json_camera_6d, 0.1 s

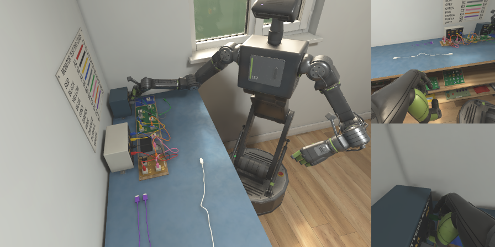R -373 -176 1538, -55 69 47, -14 -63 77, 10, tips 18 29 106, 18 65 107, 7 44 73, -10 40 67, -22 40 58. L 478 136 957, -11 37 92, 92 -30 23, 15, tips 17 -26 107, 17 -68 108, 7 -44 74, -10 -40 66, -21 -39 60. Base. Camera 898, -9 -76 -65
{"right": {"position": [-0.373, -0.176, 1.538], "rotation": [-0.824, -0.359, -0.439, -0.136, -0.626, 0.768], "gripper": 0.010, "thumb": [0.018, 0.029, 0.106], "index": [0.018, 0.065, 0.107], "middle": [0.007, 0.044, 0.073], "ring": [-0.010, 0.040, 0.067], "little": [-0.022, 0.040, 0.058]}, "left": {"position": [0.478, 0.136, 0.957], "rotation": [-0.363, -0.881, 0.304, 0.925, -0.302, 0.232], "gripper": 0.015, "thumb": [0.017, -0.026, 0.107], "index": [0.017, -0.068, 0.108], "middle": [0.007, -0.044, 0.074], "ring": [-0.010, -0.040, 0.066], "little": [-0.021, -0.039, 0.060]}, "base": [0.000, 0.000, 0.000]}

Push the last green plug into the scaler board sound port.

{"right": {"position": [-0.366, -0.188, 1.532], "rotation": [-0.824, -0.358, -0.439, -0.137, -0.626, 0.768], "gripper": 0.009, "thumb": [0.018, 0.030, 0.106], "index": [0.018, 0.064, 0.108], "middle": [0.007, 0.044, 0.075], "ring": [-0.010, 0.040, 0.066], "little": [-0.021, 0.040, 0.058]}, "left": {"position": [0.478, 0.136, 0.957], "rotation": [-0.363, -0.880, 0.305, 0.925, -0.301, 0.232], "gripper": 0.016, "thumb": [0.017, -0.025, 0.107], "index": [0.018, -0.068, 0.108], "middle": [0.007, -0.044, 0.073], "ring": [-0.010, -0.040, 0.066], "little": [-0.021, -0.039, 0.060]}, "base": [0.000, 0.000, 0.000]}
